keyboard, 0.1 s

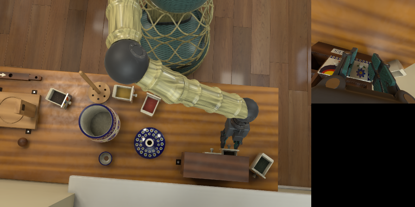R 310 1204 47, -3 90 -44, 100 0 -9, 42. Base. Camera 1291, 0 99 17, 100 0 0

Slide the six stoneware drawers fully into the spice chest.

> s6
